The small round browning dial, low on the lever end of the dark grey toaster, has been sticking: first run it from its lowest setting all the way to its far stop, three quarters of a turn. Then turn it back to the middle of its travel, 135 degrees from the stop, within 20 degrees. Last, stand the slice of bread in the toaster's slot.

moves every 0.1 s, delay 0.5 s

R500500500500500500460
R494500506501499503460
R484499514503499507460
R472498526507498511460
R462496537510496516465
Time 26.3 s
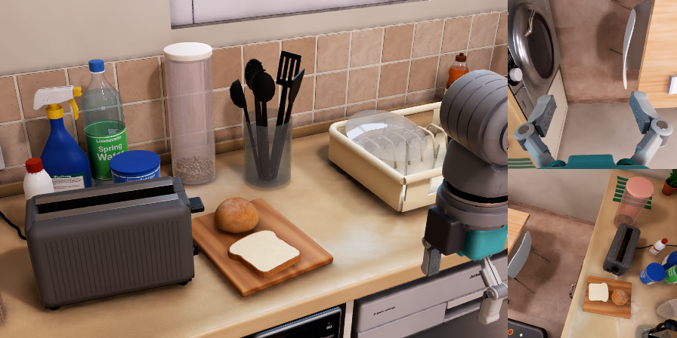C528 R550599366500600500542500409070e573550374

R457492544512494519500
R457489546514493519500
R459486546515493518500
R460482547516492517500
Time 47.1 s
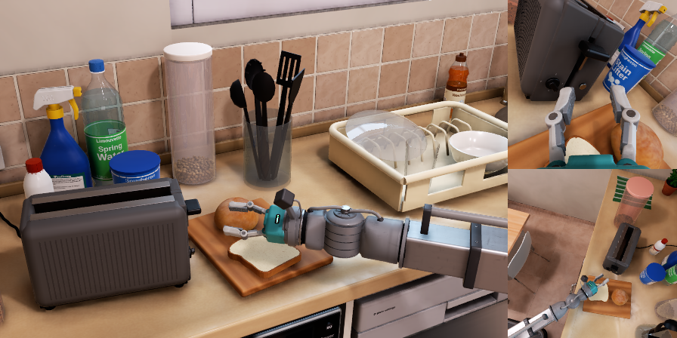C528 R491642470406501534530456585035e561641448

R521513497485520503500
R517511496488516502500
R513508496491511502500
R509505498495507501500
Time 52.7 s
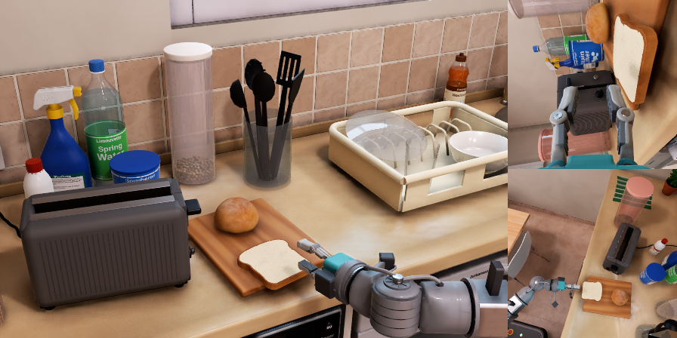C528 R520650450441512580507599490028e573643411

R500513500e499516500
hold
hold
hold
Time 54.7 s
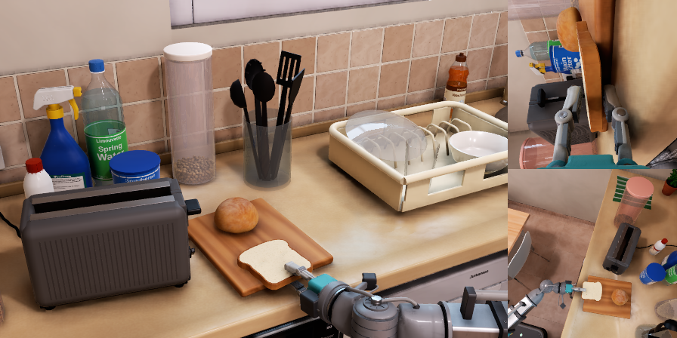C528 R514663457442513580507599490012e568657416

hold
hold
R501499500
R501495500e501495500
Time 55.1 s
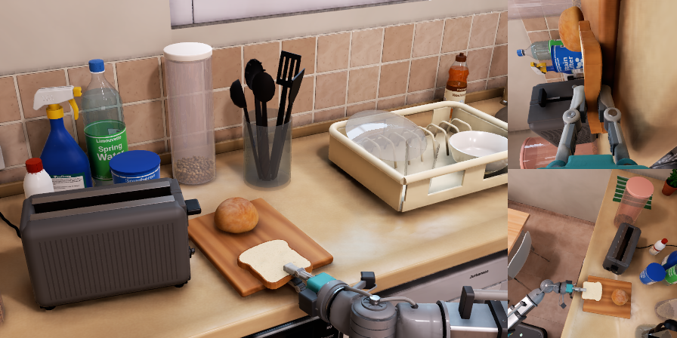C528 R514662457442512580507599490007e568656416

R500486500e500487500
R500479500e500480500
R500476500e500478500
R500479500e500479500
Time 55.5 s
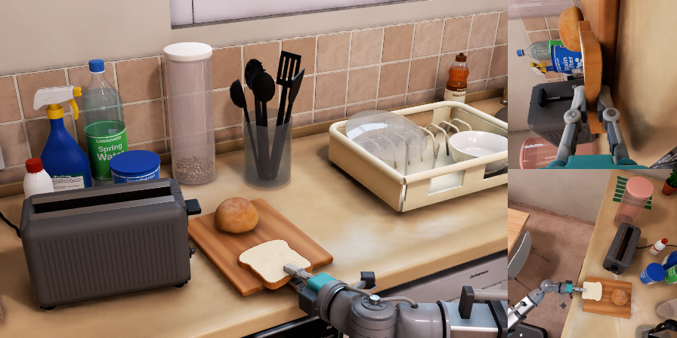C528 R515662457442512580507599490007e568656416

R500486500e500486500
hold
hold
hold
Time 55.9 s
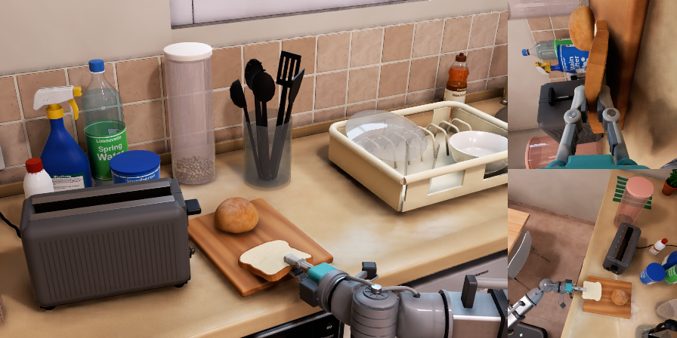C528 R515653457442512580507599490007e568649416

hold
hold
R500498500
R500496500
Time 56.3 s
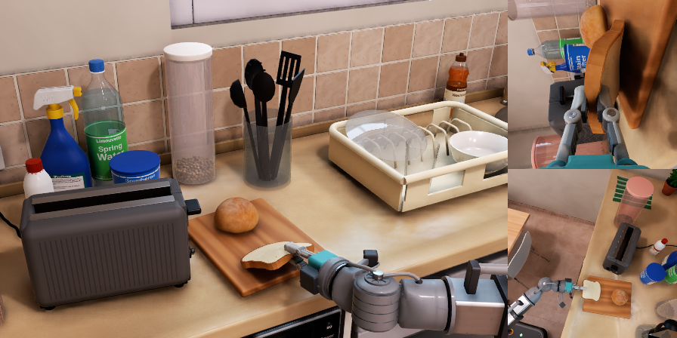C528 R515651457442512580507599490007e568645416

R500492500e500493500
R500489500e500489500
R500486500e500486500
R500483500e500483500
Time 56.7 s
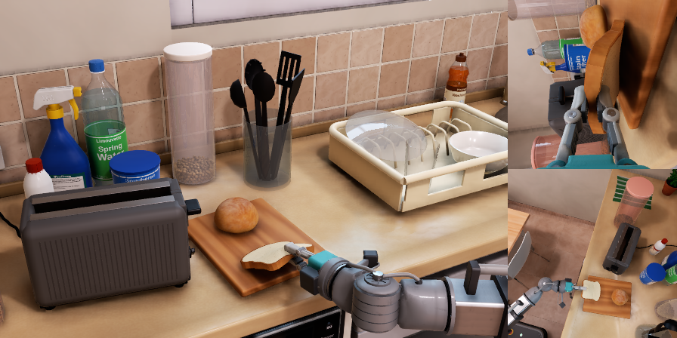C528 R515651457442512580507599490007e568645416

R500479500e500480500
R500476500e500479500
R500474500e500478500
R500471500e501478500
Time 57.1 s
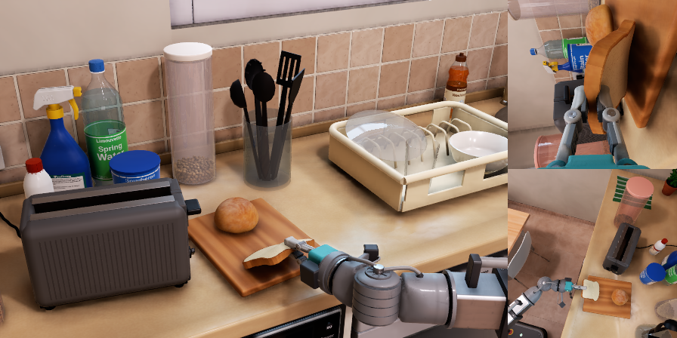C528 R514647457442512580507599490007e568641416

R500473500e500478500
R500474500e500478500
R500474500e500478500
R501475500e500478500
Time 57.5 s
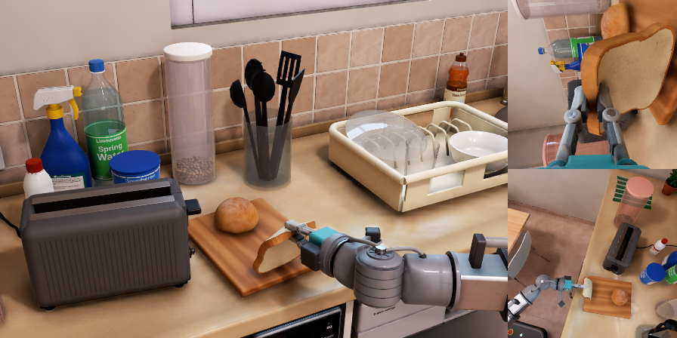C528 R514635457442511581507599491007e568631416

R501476500e500478500
R500474500e500478500
R500473500e500478500
R500474500e500478500
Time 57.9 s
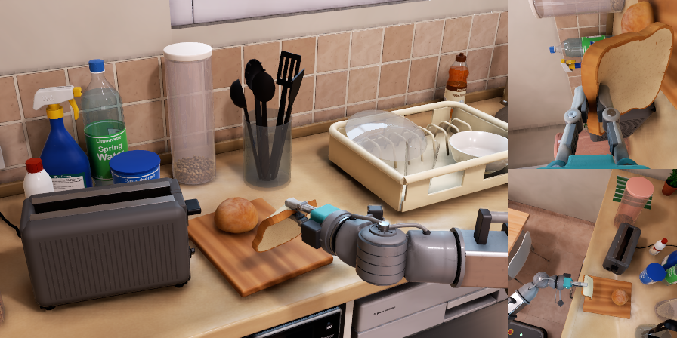C528 R514625457442510581506599492007e568621416

R500476500e500478500
R500476500e500478500
R500475500e500478500
R500474500e500478500
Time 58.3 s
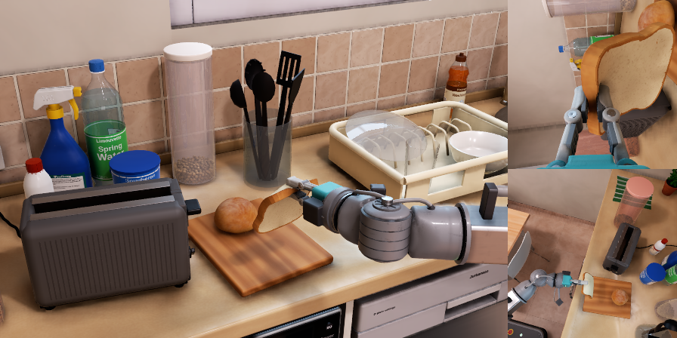C528 R515615457442510581506600492007e568611416

R500474500e500478500
R500475500e500478500
R500475500e500478500
R500475500e500478500
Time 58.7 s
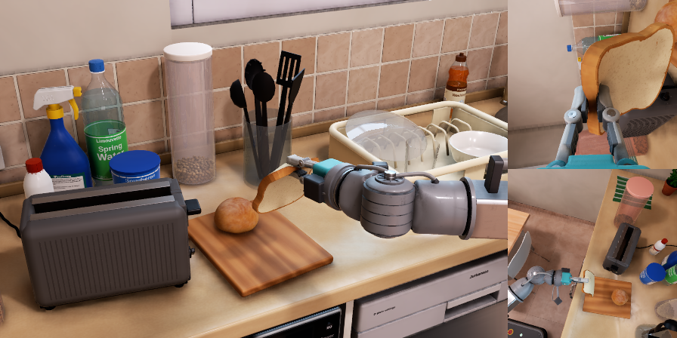C528 R515606457442511581506599492007e568601416

R500475500e500478500
R500475500e500478500
R500475500e500478500
R500475500e500478500
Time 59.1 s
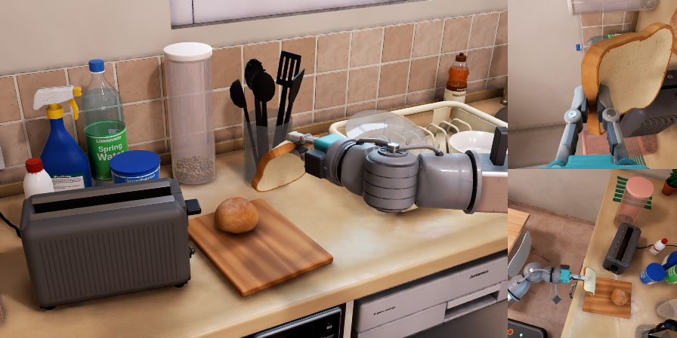C528 R514595457442510581506599492007e568591416

R500474500e500478500
R500475500e500478500
R500475500e500478500
R500475500e500478500
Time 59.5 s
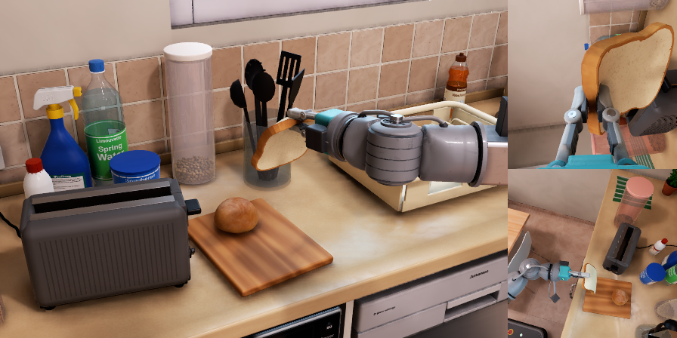C528 R514585457442510581506599492007e568581416

R501475500e500478500
R501475500e500478500
R500475500e500478500
R500475500e500478500
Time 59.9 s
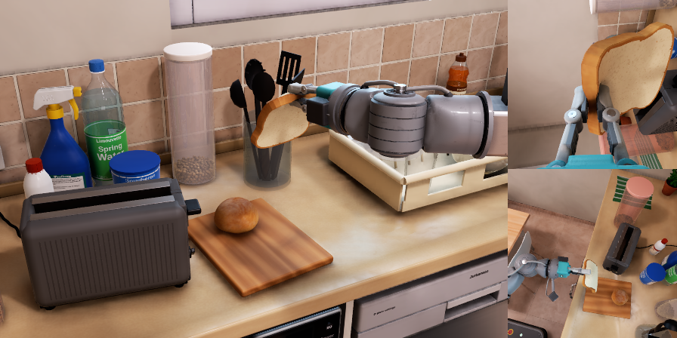C528 R514576457442510581506599492007e568571416

R500475500e500478500
R500476500e500478500
R500479500e500478500
R500483501e500480501
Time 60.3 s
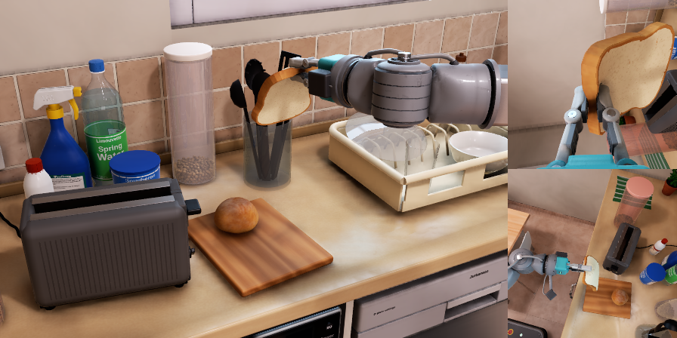C528 R515566457442511581506599492007e568561416

R500487501e500486501
R500491500e500491500
R500494499e500495500
hold
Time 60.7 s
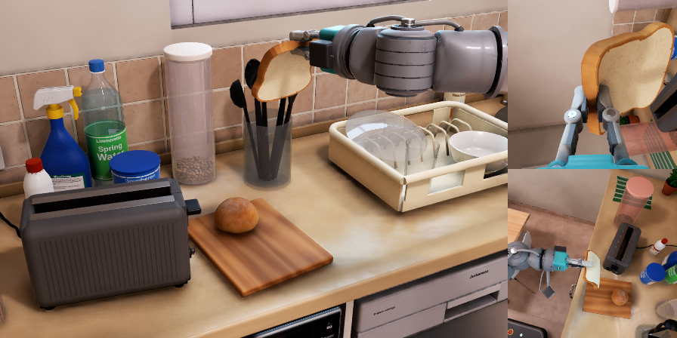C528 R515556457442512581507599491007e568551416

hold
hold
hold
R499500501
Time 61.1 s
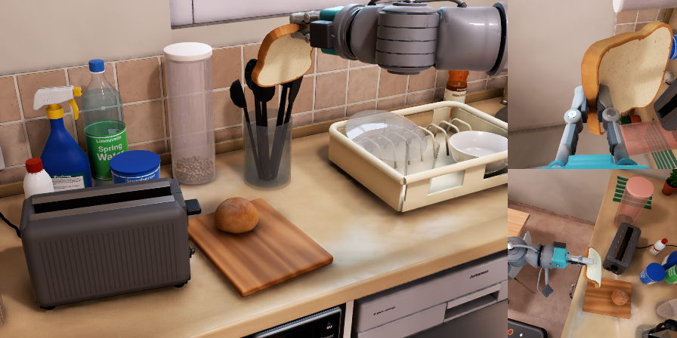C528 R514553457442512580507599490007e568547416

R495504504498502499500
R489509507495503499500
R481514510491505498500
R474519512488507496500
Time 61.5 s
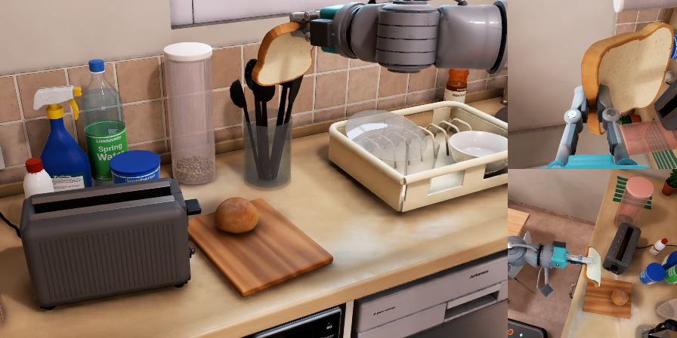C528 R514552457442512580507599490007e568546416

R467525514485509495500
R462530515482510494500
R460533513481509492500
R459534511480508491500
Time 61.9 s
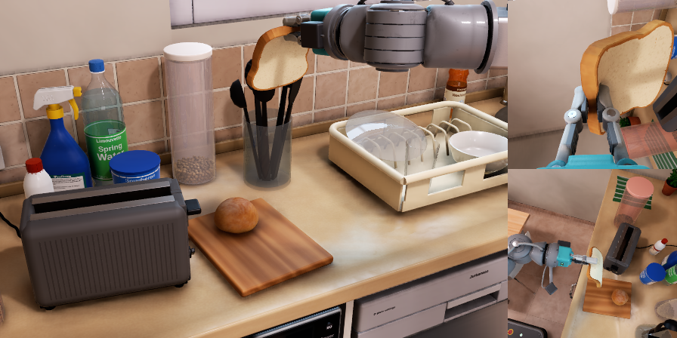C528 R508557461447522582509598480007e561547418

R458533508479508491500
R458532505478507491500
R457531502477506491500
R456529499476505490500
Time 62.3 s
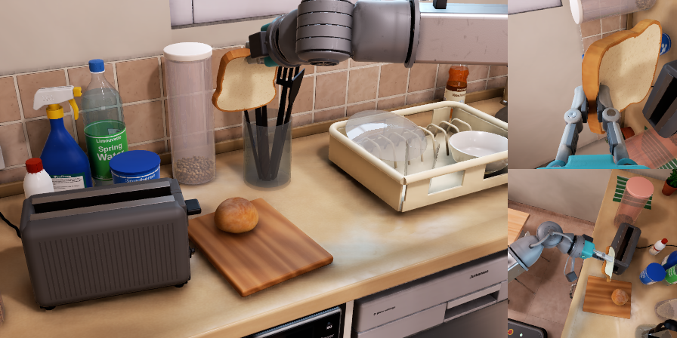C528 R492570467462548579514587453007e538546425

R453526497475503490500
R453523495475502491500
R457518493476501492500
R462513493478500493500
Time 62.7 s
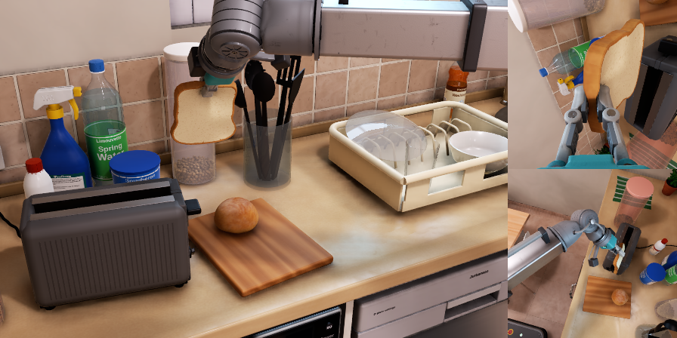C528 R475582469476573564518568429007e512547434

R467508494481499494500
R471505495484498495500
R475503496487498496500
R480501497489499497500
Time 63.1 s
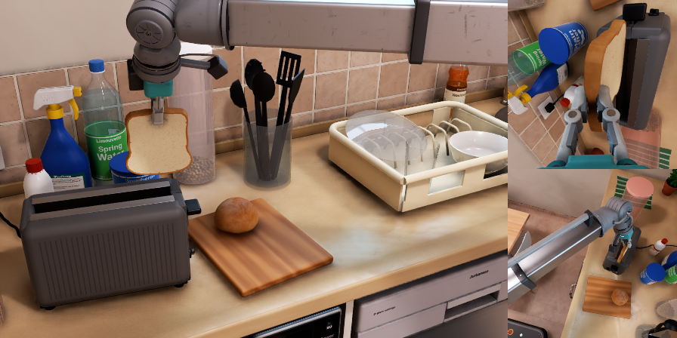C528 R455592467490594534522535409007e485547446

R485500497491499498500
R490500498494499499500
R495500499497500499500
hold
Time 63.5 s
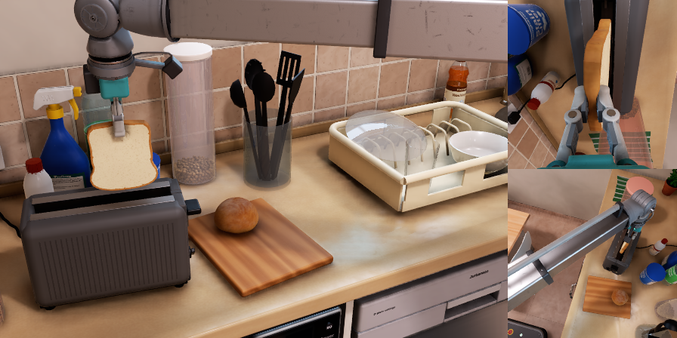C528 R441595464498600508526508404007e468547455

hold
hold
hold
hold
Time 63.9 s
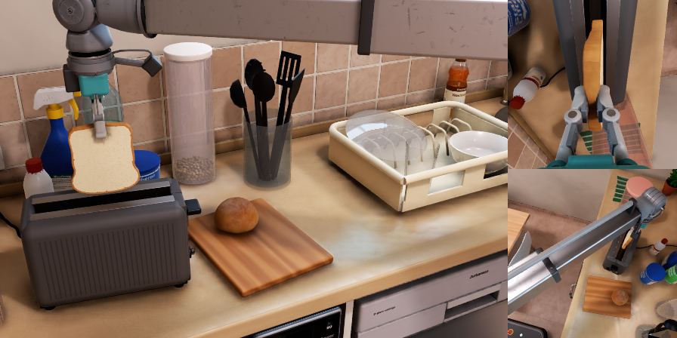C528 R437595464500600500527500404007e462546459

hold
hold
R500502500
R500508500e500508500
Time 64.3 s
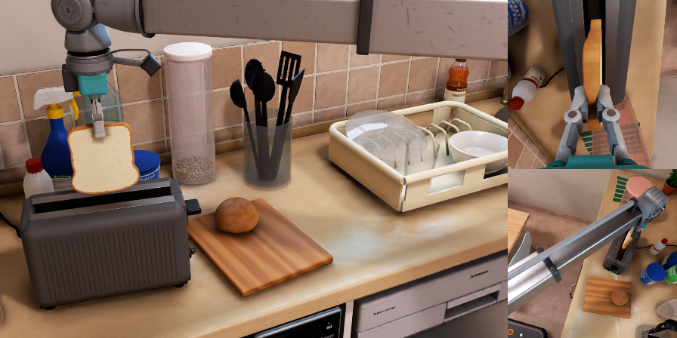C528 R437595464500600500527500404007e462546459

R500515500e500516500
R500523500e501520500
R500528500e501522500
R500528500e501522500
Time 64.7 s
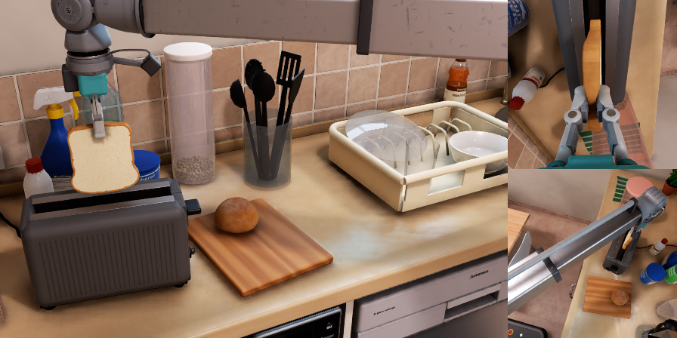C528 R437596464500600500527500404007e462547459

R500529500e501522500
R500528500e501522500
R501527500e501522500
R501524500e501522500
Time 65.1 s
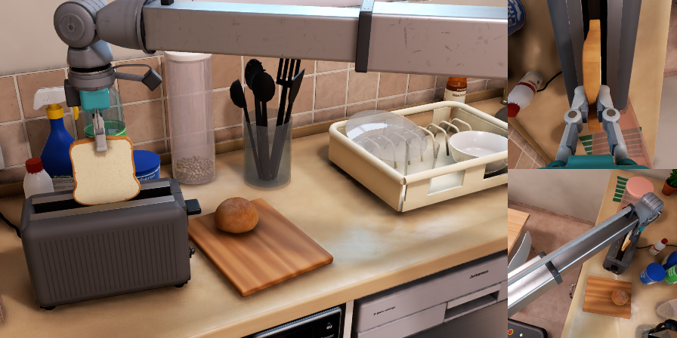C528 R437604464500600500527500404007e462555459

R500517500e500517500
hold
hold
hold
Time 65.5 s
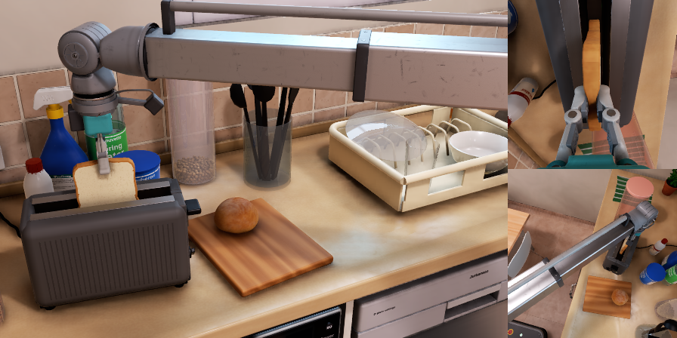C528 R437615464500600500527500404007e462565459

hold
hold
R501500500500500500540
R501499500500500500540
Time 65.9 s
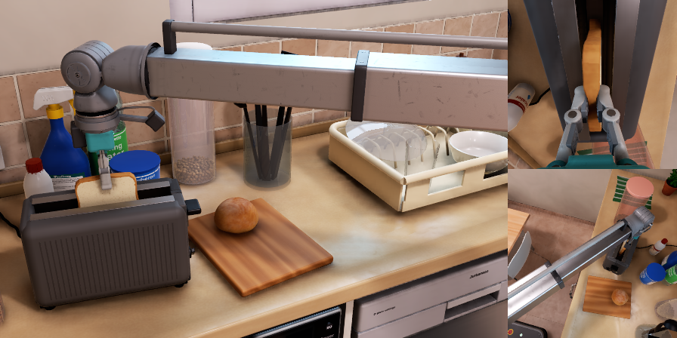C528 R437618464500600500527500404007e461569459

R500500500500500500540
R500500500500500500540
R500500500500500500540
R500499500500500500540
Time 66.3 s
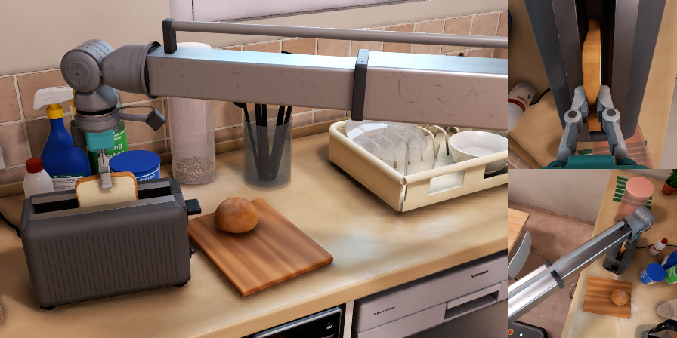C528 R437618463500600500527500404009e462569459

R500499500500500500534
hold
hold
hold
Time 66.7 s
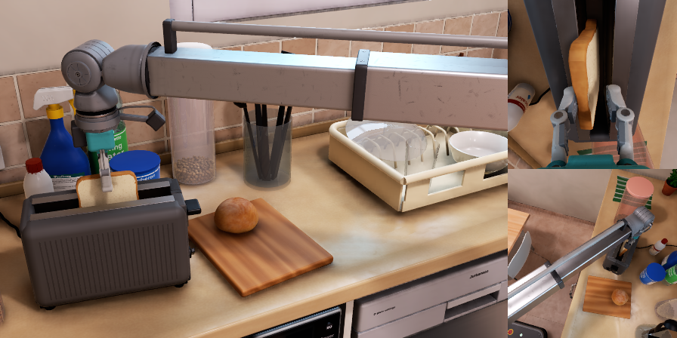C528 R437618463500600500527500404040e462569459

hold
hold
hold
hold
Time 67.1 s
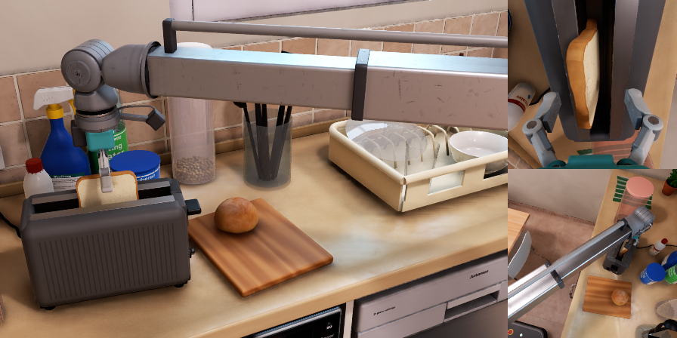C528 R437618463500600500527500404070e462569459

R500498500
R500493500e501493500
R500485500e501485500
R501477500e501480500
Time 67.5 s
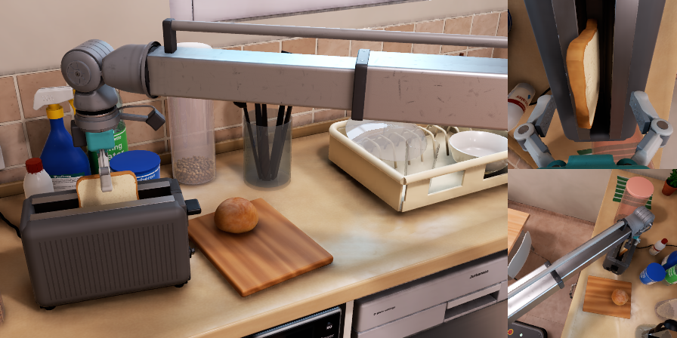C528 R437618463500600500527500404070e462569459

R501472500e501478500
R500471500e500478500
R500471500e500478500
R500475500e500478500
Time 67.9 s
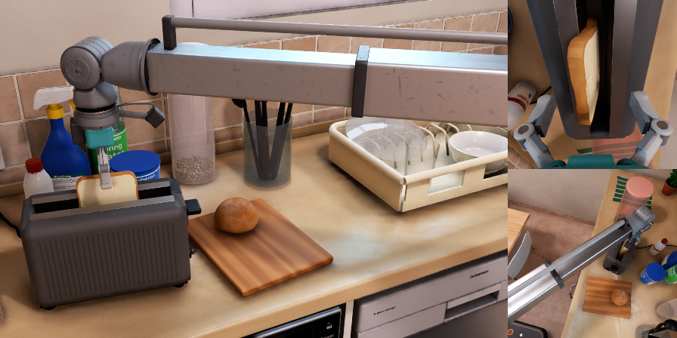C528 R437614463500600500527500404070e461566459

R500483500e500483500
R500493500
hold
hold
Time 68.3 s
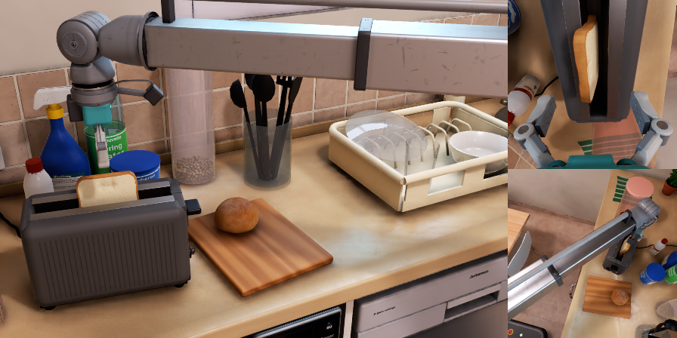C528 R437605463500600500527500404070e462556459

hold
hold
hold
hold
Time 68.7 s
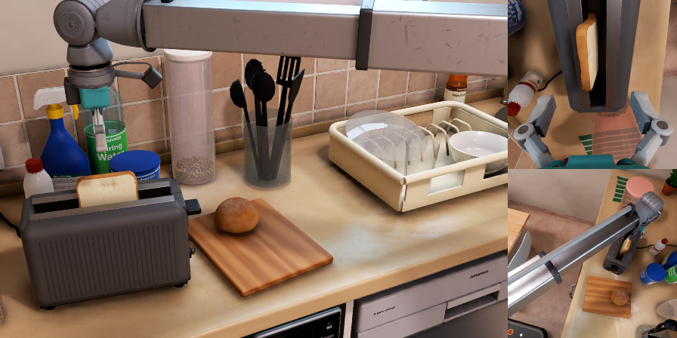C528 R437601463500600500527500404070e462552459

hold
hold
hold
hold
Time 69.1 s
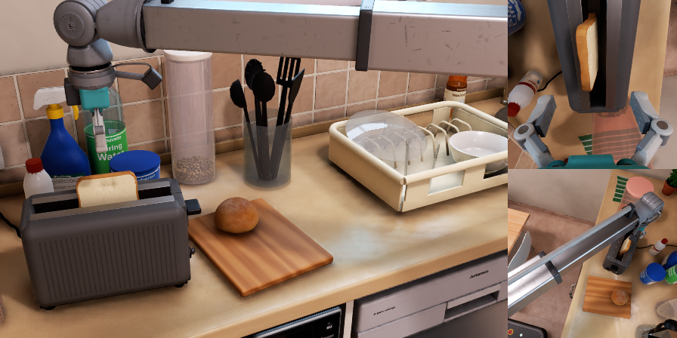C528 R437601463500600500527500404070e462552459

hold
hold
hold
hold
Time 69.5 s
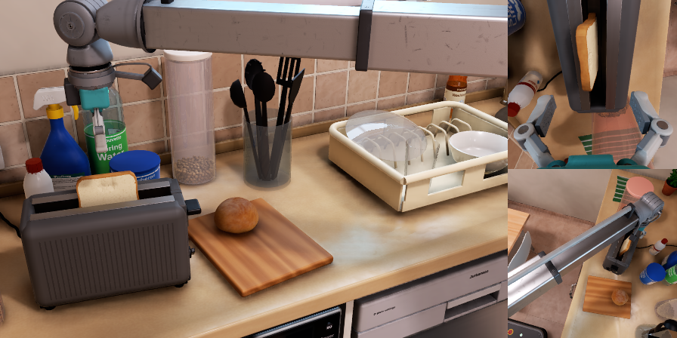C528 R437601463500600500527500404070e462552459

hold
hold
hold
hold
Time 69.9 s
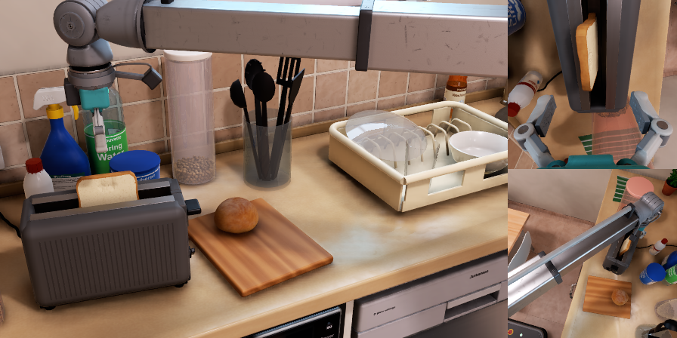C528 R437601463500600500527500404070e462552459

hold
hold
hold
hold
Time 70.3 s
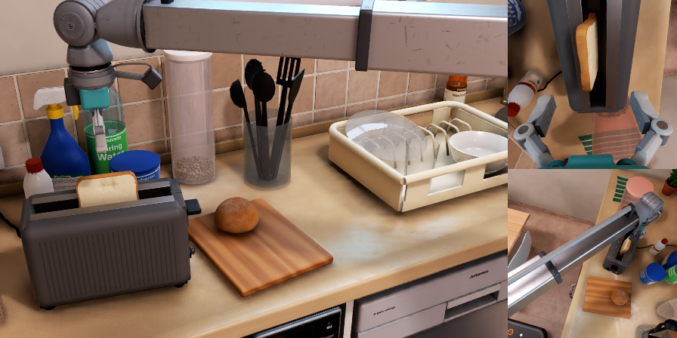C528 R437601463500600500527500404070e462552459

done
